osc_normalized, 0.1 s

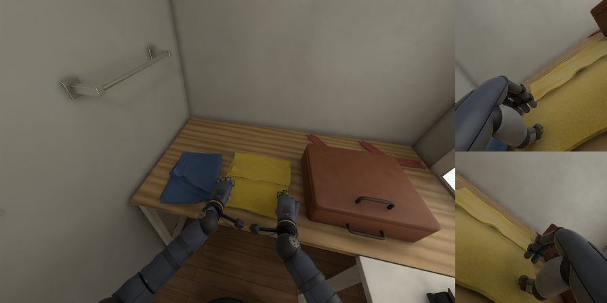R 521 -171 828, 60 -11 -80, 78 -14 61, 27, tips 15 26 124, 24 68 125, 7 69 125, -10 40 66, -22 40 60. L 562 38 828, 59 -16 -79, -78 14 -61, 27, tips 15 -26 124, 21 -69 125, 4 -68 125, -12 -69 121, -28 -71 109. Base. Head 6 43. Camera 132 8 1464, 73 7 -68, 10 -100 0

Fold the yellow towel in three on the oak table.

[-0.040, 0.000, 0.000, 0.001, -0.002, 0.008, 0.30, 0.000, 0.000, 0.000, 0.000, 0.000, 0.000, 0.000, 0.000, 0.000, 0.000, 0.000, 0.000, 0.000, 0.000, 0.000, -0.042, 0.001, 0.000, -0.003, 0.009, 0.012, 0.28, 0.000, 0.000, 0.000, 0.000, 0.000, 0.000, 0.000, 0.000, 0.000, 0.000, 0.000, 0.000, 0.000, 0.000, 0.000, 0.000, 0.000, 0.000, 0.000, 0.000]
